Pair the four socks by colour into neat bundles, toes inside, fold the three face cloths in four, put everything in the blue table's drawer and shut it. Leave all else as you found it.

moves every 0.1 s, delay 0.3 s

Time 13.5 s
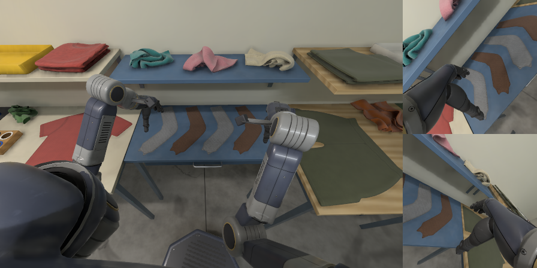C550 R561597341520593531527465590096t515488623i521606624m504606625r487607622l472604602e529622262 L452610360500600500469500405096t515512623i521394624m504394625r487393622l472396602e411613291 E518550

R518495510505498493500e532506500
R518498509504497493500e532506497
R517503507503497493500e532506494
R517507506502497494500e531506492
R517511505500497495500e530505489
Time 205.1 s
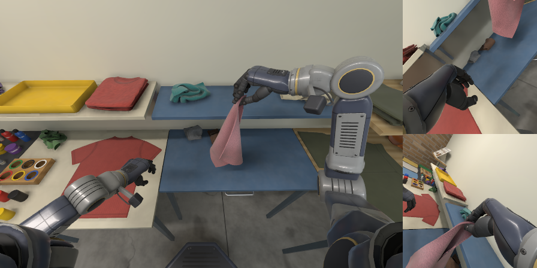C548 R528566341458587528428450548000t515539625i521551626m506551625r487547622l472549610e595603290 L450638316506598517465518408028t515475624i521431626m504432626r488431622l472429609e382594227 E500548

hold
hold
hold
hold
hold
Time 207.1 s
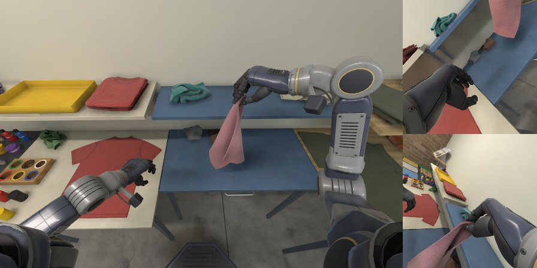C548 R528566341458587528428450548000t515539625i521551626m506551625r487547622l472549610e595603290 L450638316506598517465518408028t515475624i521431626m504432626r488431622l472429609e383594227 E500548

hold
hold
hold
hold
hold
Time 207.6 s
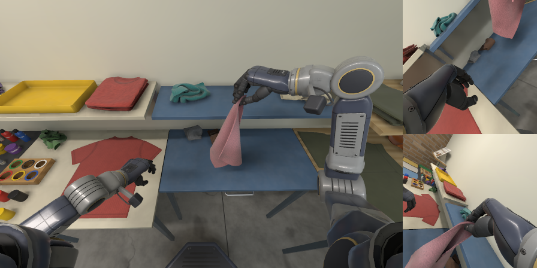C548 R528566341458587528428450548000t515539625i521551626m506551625r487547622l472549610e595603290 L450638316506598517465518408028t515475624i521431626m504432626r488431622l472429609e383594227 E500548

hold
hold
hold
hold
hold
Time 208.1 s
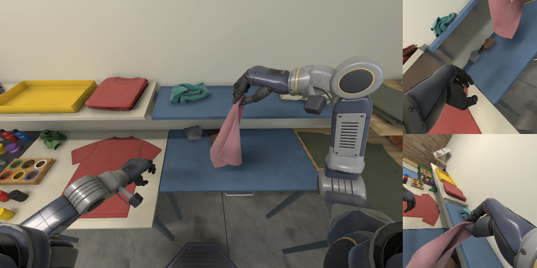C548 R528566341458587528428450548000t515539625i521551626m506551625r487547622l472549610e595603290 L450638316506598517465518408028t515475624i521431626m504432626r488431622l472429609e383594227 E500548

hold
hold
hold
hold
hold
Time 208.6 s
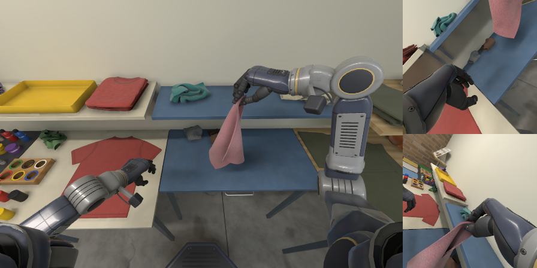C548 R528566341458587528428450548000t515539625i521551626m506551625r487547622l472549610e595603290 L450638316506598517465518408028t515475624i521431626m504432626r488431622l472429609e383594227 E500548

hold
hold
hold
hold
hold
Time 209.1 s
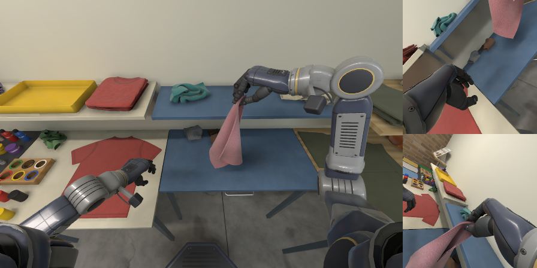C548 R528566341458587528428450548000t515539625i521551626m506551625r487547622l472549610e595603290 L450638316506598517465518408028t515475624i521431626m504432626r488431622l472429609e383594227 E500548

hold
hold
hold
hold
hold
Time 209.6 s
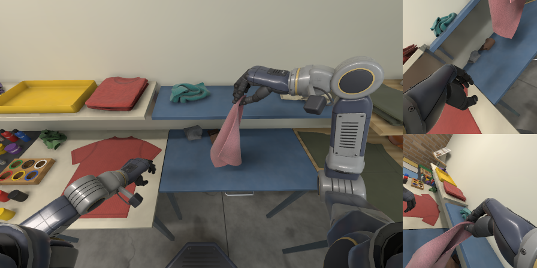C548 R528566341458587528428450548000t515539625i521551626m506551625r487547622l472549610e595603290 L450638316506598517465518408028t515475624i521431626m504432626r488431622l472429609e383594227 E500548

hold
hold
hold
hold
hold
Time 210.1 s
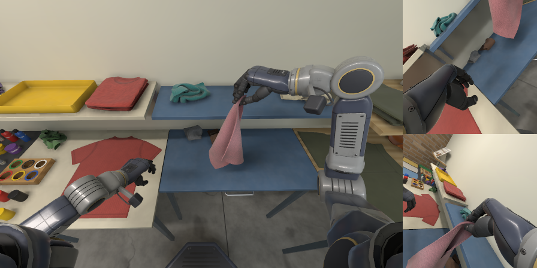C548 R528566341458587528428450548000t515539625i521551626m506551625r487547622l472549610e595603290 L450638316506598517465518408028t515475624i521431626m504432626r488431622l472429609e383594227 E500548

L502498500499500498500t500507500i500493500m500493500r500493500l500493500
L505497501498501496500
L510496503496502493500
L514494506494503490500
L518492508493504487500
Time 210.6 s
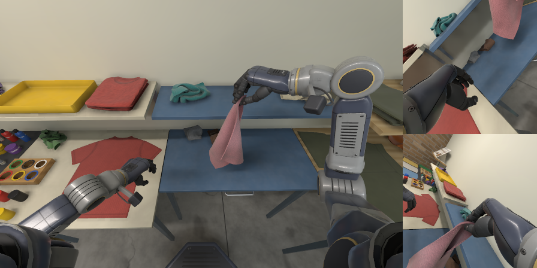C548 R528566341458587528428450548000t515539625i521551626m506551625r487547622l472549610e595603290 L450638316508598516465517408035t515478624i521428626m504428626r488428622l472426609e382594227 E500548

L520491509492504485500
L521490509491504484500
L521490508491504484500
L521491508492504484500
L522491508492503484500
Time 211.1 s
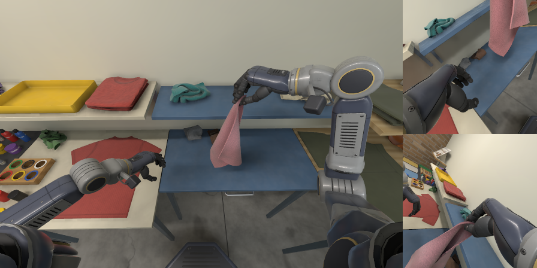C548 R528566341458587528428450548000t515539625i521551626m506551625r487547622l472549610e595603290 L460634320531595501462513408042t515481624i521425626m504425626r488424622l472423609e379589239 E500548

L522491509491503484500
L522492509490503484500
L522492508490503484500
L522492508491503484500
L522492508491502484500
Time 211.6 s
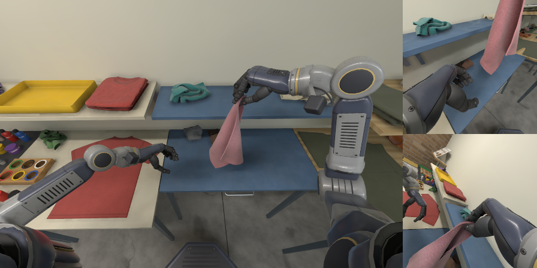C548 R528566340458587528428450548000t515539625i521551626m506551625r487547622l472549610e595603290 L473628325557580483459509409042t515481624i521425626m504425626r488424622l472423609e380591251 E500548

L522493508490502485500
L522493508490503485500e517517517
L522493508491502485500e518517516
L522493508491501485500e520518515
L522493507490502485500e521518514
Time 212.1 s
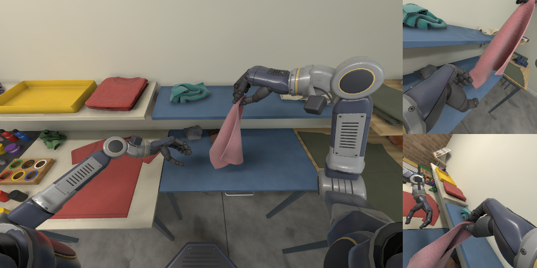C548 R528566340458587528428450548000t515539625i521551626m506551625r487547622l472549610e595603290 L486623329576555466456505410042t515481624i521425626m504425626r488424622l472423609e388603260 E500548

L520493507491502486500e520515513
L518495506492501488500
L513496503494500492500
L507497501497500496500
L502498500499500498500
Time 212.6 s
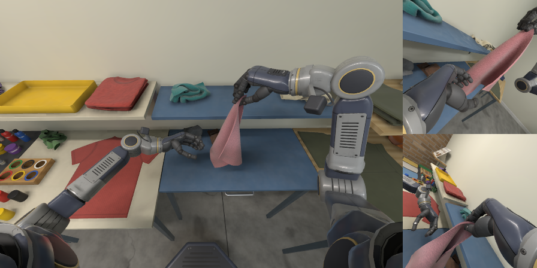C548 R528566340458587528428450548000t515539625i521551626m506551625r487547622l472549610e595602289 L497619333585528456454501411042t515481624i521425626m504425626r488424622l472423609e398612267 E500548

L501499499
hold
hold
hold
hold
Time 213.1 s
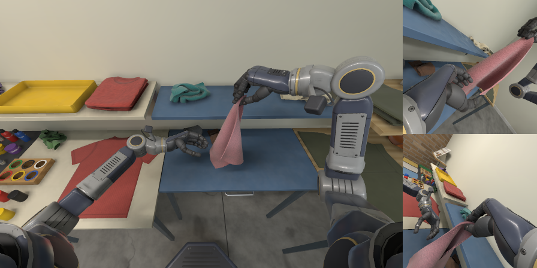C548 R528566340458587528428450548000t515539625i521551626m506551625r487547622l472549610e595602289 L501617334587517454453500412042t515481624i521425626m504425626r488424622l472423609e402614269 E500548

hold
hold
hold
hold
hold
hold
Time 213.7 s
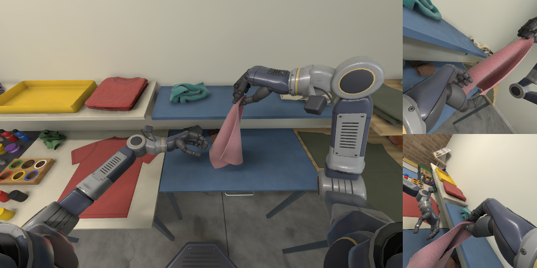C548 R528566340458587528428450548000t515539625i521551626m506551625r487547622l472549610e595603289 L501618334587518454453500412042t515481624i521425626m504425626r488424622l472423609e402614269 E500548

hold
hold
hold
hold
hold
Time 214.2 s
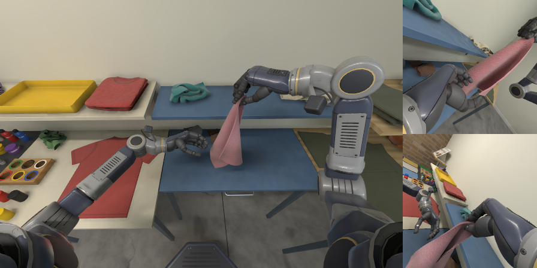C548 R528566340458587528428450548000t515539625i521551626m506551625r487547622l472549610e595603289 L501618334587518454453500412042t515481624i521425626m504425626r488424622l472423609e402614269 E500548

hold
hold
hold
hold
L500500496500497500500
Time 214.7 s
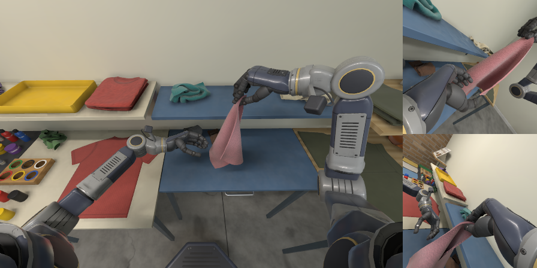C548 R528566340458587528428450548000t515539625i521551626m506551625r487547622l472549610e595603289 L501618334587518454453500412042t515481624i521425626m504425626r488424622l472423609e402614269 E500548

L502501492500494500500
L505501485500490500500
L508501481500486500500
L512501479500484500500e494504471
L515501479500485500500e492498480
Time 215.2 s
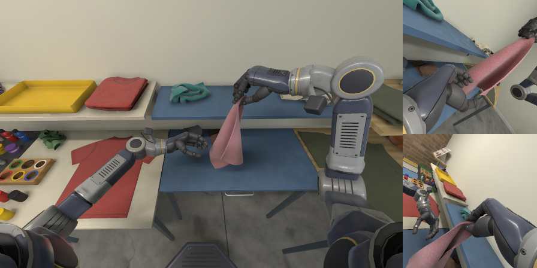C548 R528566340458587528428450548000t515539625i521551626m506551625r487547622l472549610e595603289 L502618333589517458457500410042t515481624i521425626m504425626r488424622l472423609e402616266 E500548

L516502484501490500500e494496494
L517502489501495500500
L520503492500498500500
L521504494
L520504495
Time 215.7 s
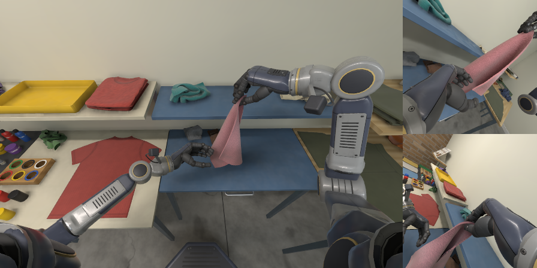C548 R528566341458586528428450548000t515540625i521551626m506551625r487547622l472549610e595603290 L509619325597517482482500402042t515482624i521425626m504425626r488424622l472423609e399617254 E500548

L519502496e497480539
L514501497e497479536
L508500498e500486522
L503501499e501494510
Le501499503
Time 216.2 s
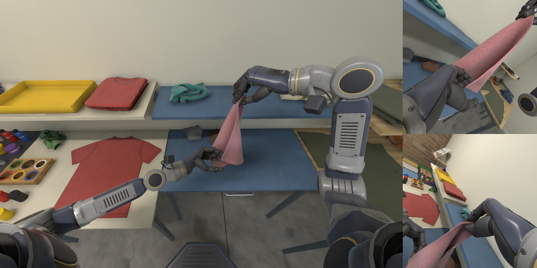C548 R528566340458587528428450548000t515539625i521551626m506551625r487547622l472549610e595603290 L520621322597517484483500401042t515482624i521425626m504425626r488424622l472423609e397611268 E500548

Le500501500
hold
hold
hold
hold
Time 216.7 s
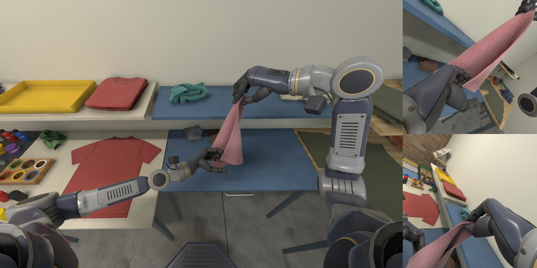C548 R528566340458587528428450548000t515539625i521551626m506551625r487547622l472549610e595603289 L522621322597517484483500401042t515482624i521425626m504425626r488424622l472423609e397607274 E500548

hold
hold
hold
hold
hold
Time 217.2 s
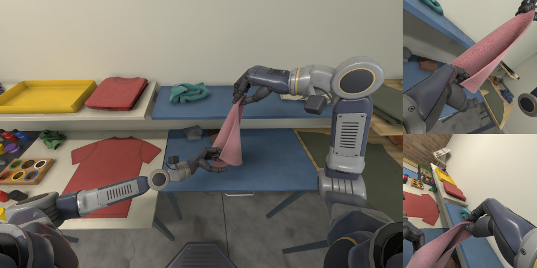C548 R528566340458587528428450548000t515540625i521551626m506551625r487547622l472549610e595602289 L522621322597517484484500401042t515482624i521425626m504425626r488424622l472423609e397607274 E500548

hold
hold
hold
hold
hold
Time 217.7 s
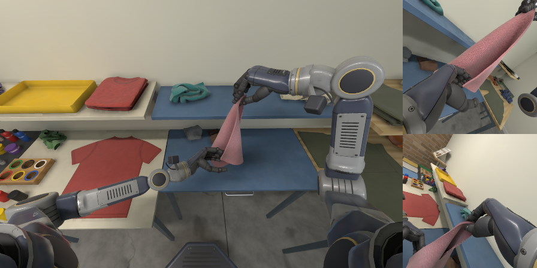C548 R528566340458587528428450548000t515540625i521551626m506551625r487547622l472549610e595602289 L522621322597517484483500401042t515482624i521425626m504425626r488424622l472423609e397607274 E500548

hold
hold
hold
hold
hold
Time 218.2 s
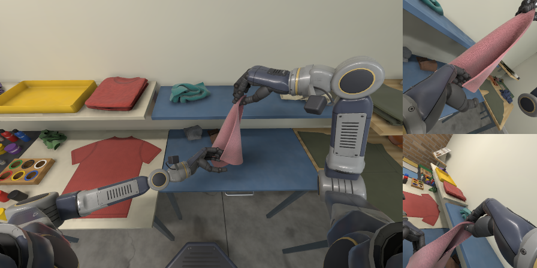C548 R528566340458587528428450548000t515540625i521551626m506551625r487547622l472549610e595602289 L522621322597517484483500401042t515482624i521425626m504425626r488424622l472423609e397607274 E500548

hold
L500499500t500494500i500506500m500506500r500505500l500506500
L500499501
L500500501i500506500m500506500r500505500l500506500
L500500501t500496500i500507500m500506500r500505500l500505500
L500499501t500496500i500506500m500506500r500505500l500505500
L501499501t500496500i500507500m500506500r500505500l500505500
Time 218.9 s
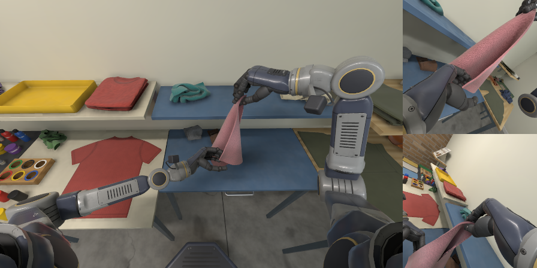C548 R528566340458587528428450548000t515540625i521551626m506551625r487547622l472549610e595602289 L522621322597517484483500401034t515478624i521429626m504429626r488428622l472427609e397607274 E500548

L501499501t500496500i500507500m500506500r500505500l500505500
L500499501t500495500i500507500m500506500r500505500l500505500
L500499501i500507500m500506500r500505500l501505500
L500499501t500495500i500507499m500506499r500505500l501504500
L501499501t500495500i500507499m500506499r500505500l500504500
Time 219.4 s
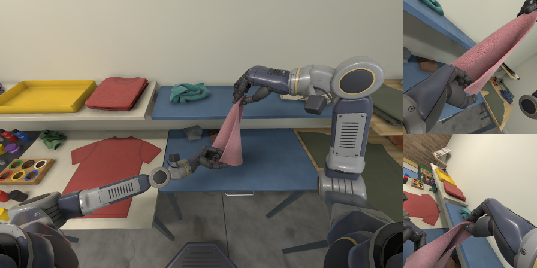C548 R528566340458587528428450548000t515540625i521551626m506551625r487547622l472549610e595602289 L522621324597517484483500401017t515471624i521439626m504439626r488436622l472435609e398607274 E500548

L501500501t500495500i500506499m500506500r500505500l500504500
L500500501t500495500i500505500m500505500r500505500l500504500
L500499501t500495500i500504499m500505500r500505500l500504500
L500499500t500493500i499505499m500505500r500505500l500504500
Lt500492499r500505500l500504500
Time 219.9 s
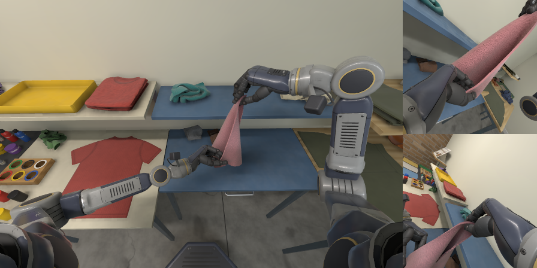C548 R528566340458587528428450548000t515540625i521551626m506551625r487547622l472549610e595602289 L523621325597517484483500401002t515465625i522449625m504448626r488443622l472442609e399608274 E500548

Lt501488496i499506498m500503498r500506500l500506500
Lt503473489i498515494m501508496
Lt505460479i497522489m501512493
Lt506458477i497523488m501513493
hold
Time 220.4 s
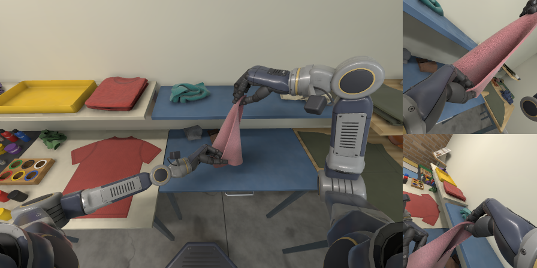C548 R528566340458587528428450548000t515540625i521551626m506551625r487547622l472549610e595602289 L523621325597517484484500401000t515463626i521449626m504451626r487451622l472449609e399608274 E500548

hold
hold
hold
L500499498
hold
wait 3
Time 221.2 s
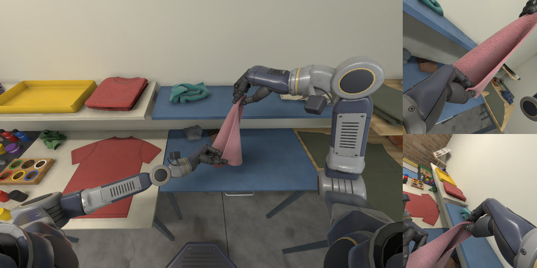C548 R528566340458587528428450548000t515540625i521551626m506551625r487547622l472549610e595602289 L523621325597517484484500401000t515461625i521450625m505452626r487453622l472451609e399608274 E500548

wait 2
Le503507494
L499499498e504511490
R500501498500501501500 L497499498500500501500e504514484
R501503497499502501500 L493500499501499504500e503514481
R503506497498504502500 L487501498503498507500e504517473
R504509497497505504500 L482502498504497509500e504517468
R504512496497506504500 L478502498505496511500e503512470
R504514496497507504500 L477501498505495512500e501507475
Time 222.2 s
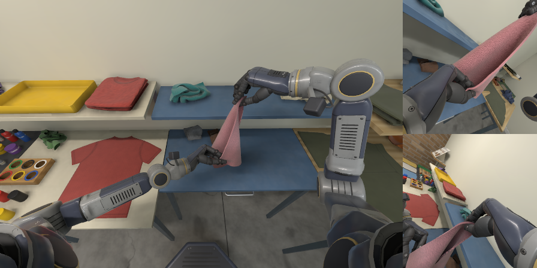C548 R528567340458586528429450550000t515540625i521551626m506551625r487547622l472549610e595604289 L521621325597520484484500401000t515461625i521450625m505452626r487453622l472451609e400613268 E500548

R504515496497508505500 L477500498505496513500e499504480
R503515496496507505500 L477500499505496513500e498501484
R503515496496507504500 L477499499505496513500e497500486
R502516496496507504500 L478499499505496513500e497499487
R502517495496507504500 L478499499506495513500e497499489
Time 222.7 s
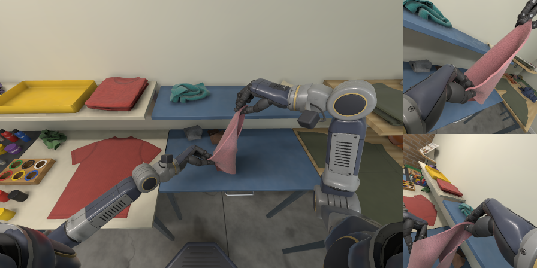C548 R530574339454584528441447561000t514540625i521551626m506551625r487547622l472549610e593613281 L509623325591541494491506401000t515461625i521450625m505452626r487453622l472451609e401619252 E500548

R503517495497507504500 L479499498506496513500e497498491
R502518495497507505500 L480498499505496513500e498499493
R501518495497507505500 L480498500505496512500
R500519494496508505500 L481497500505496512500
R499520494496507504500 L482497499505496513500
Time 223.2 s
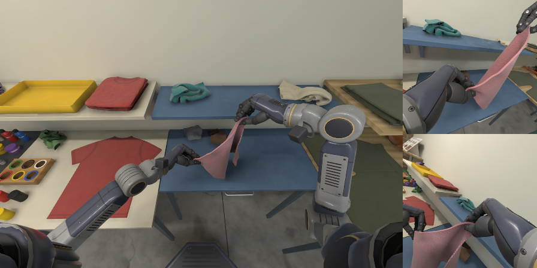C548 R532584337451582528454448572000t514540625i521551626m506551625r487547622l472549610e587622271 L496624326578562507497515401000t515461625i521450626m505452626r487453622l472451609e400619245 E500548

R498521494497507504500 L483496500505495513500
R498521494497507505500 L484495500505495513500
R498521494496507505500 L485494500505496512500
R497522494496507504500 L486495500505496512500
R496522493496507504500 L486495500505495513500
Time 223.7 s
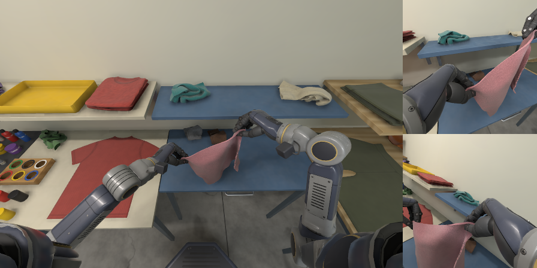C548 R532595335447579530470449581000t514540625i521551626m506551625r487547622l472549610e575632257 L485623327560578520501524403000t515461625i521450626m505452626r487453622l472451609e399618242 E500548

R496523493496508504500 L487494500505495513500
R495523494497508504500 L488494501505496513500
R494522494497507505500 L489494501505496513500
R494520494497506504500 L490495501505496511500
R495517495497505503500 L493496500504497509500
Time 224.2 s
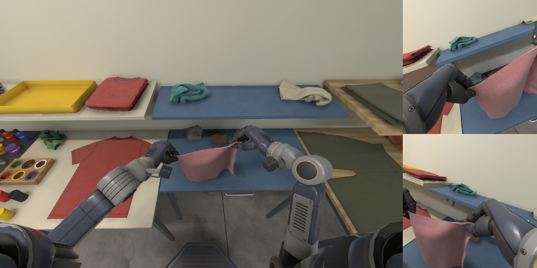C548 R530606332445577532484453587000t514540625i521551626m506551625r487547622l472549610e557637241 L477621328540586531502533406000t515461625i521450626m505452626r487453622l472451609e400619244 E500548

R497512496498503502500 L496497500503498506500
R499507497499502501500 L498498500502498504500
hold
hold
L500499499
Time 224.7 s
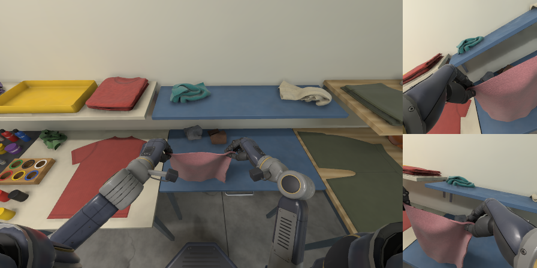C548 R527617330443575534498457590000t514540625i521551626m506551625r487547622l472549610e541635228 L470618329519589541501541409000t515461625i521450626m505452626r487453622l472451609e401620247 E500548

hold
hold
hold
R501500499500500501500
hold
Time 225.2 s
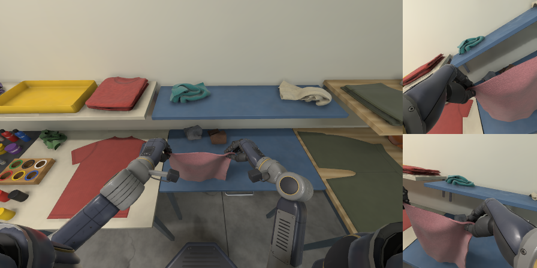C548 R526618330443575534499458591000t514540625i521551626m506551625r487547622l472549610e540634227 L470618329517589541501542409000t515461625i521450626m505452626r487453622l472451609e401620248 E500548

hold
hold
hold
hold
hold
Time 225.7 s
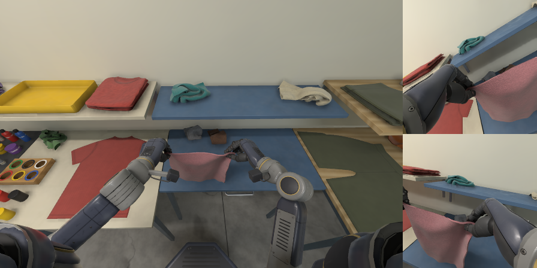C548 R526618330443574534499458591000t514540625i521551626m506551625r487547622l472549610e540634227 L470618329517589541501542409000t515461625i521450626m505452626r487453622l472451609e401620248 E500548

hold
hold
hold
hold
hold
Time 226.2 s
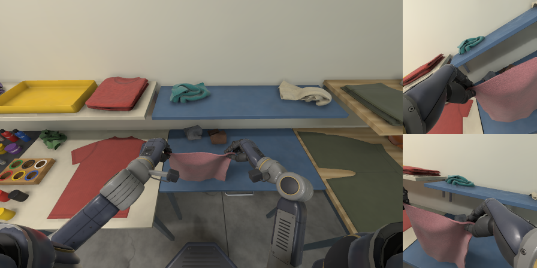C548 R526618330442574534499458591000t514540625i521551626m506551625r487547622l472549610e540634227 L470618329517589541501542409000t515461625i522450626m505452626r487453622l472451609e401620248 E500548

R500501500 L500501500
R501503502 L500504502
R501507506 L500507506500501500500
R502510510 L500510510
R502512512 L499512512
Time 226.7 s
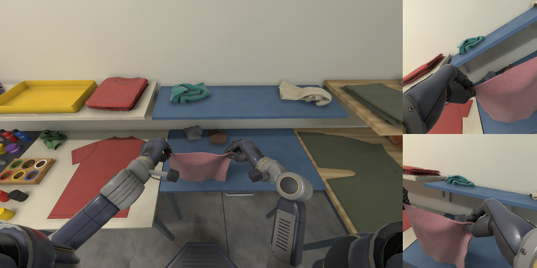C548 R526619330442574534499458591000t514540625i521551626m506551625r487547622l472549610e540634227 L470619330517589541501542409000t515461625i522450626m505452626r487453622l472451609e401620248 E500548

R501514514500500501500 L500513514
R501514515 L501513515
R501514515 L501514515
R500514515 L500514515
R500513515 L500513515
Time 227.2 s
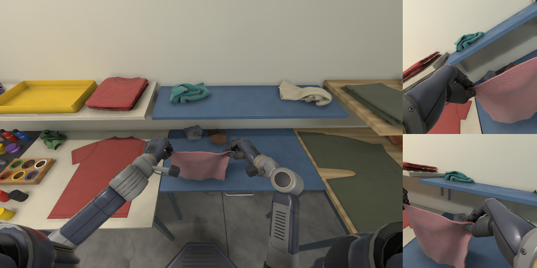C548 R527625337442574534500458591000t514540625i521551626m506551625r487547622l472549610e543635229 L469625337517590541500542409000t515461625i522450626m505452626r487453622l472451609e401620248 E500548

R501513515 L500513515
R501514515 L500513515e502501507
R500514515 L500513515e502501507
R500513515 L500514515e504502507
R500513514 L500514514e505502507
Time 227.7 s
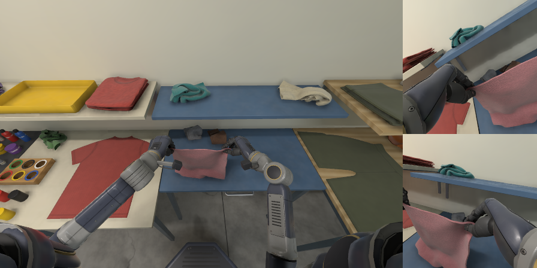C548 R527633346442574534500458591000t514540625i521551626m506551625r487547622l472549610e549636234 L469633346518590541500542409000t515461625i522450626m505452626r487453622l472451609e403621250 E500548

R501514514 L500513514e505502507
R501514515 L500514515e505502507
R500514515 L501514515e505502508
R500514515 L501514515
R501514515 L500513515
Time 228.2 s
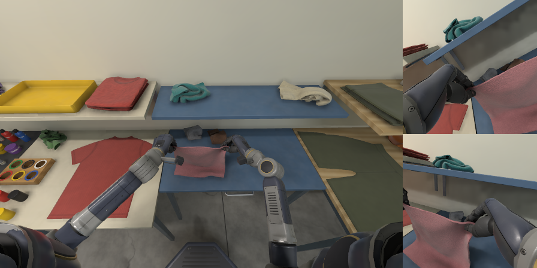C548 R527641355442574534499458591000t514540625i521551626m506551625r487547622l472549610e555637239 L469641355517590541500542409000t515460625i522450626m505452626r487453622l472451609e405622254 E500548

R501513515 L500513515
R500513515 L500513514
R500514514e515497514 L499514514
R500514514 L500514515
R501514515 L500514515
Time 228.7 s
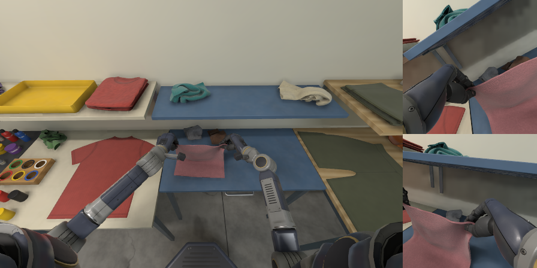C548 R527649363442574534499458591000t514540625i521551626m506551626r487547622l472549610e562636246 L469648363518590541500542409000t515460625i522450626m505452626r487453622l472451609e408623259 E500548

R500514514 L500514514
R500514513 L500514513
R500515513 L500514513
R500515513 L500515513e506498512
R500515513 L499515513
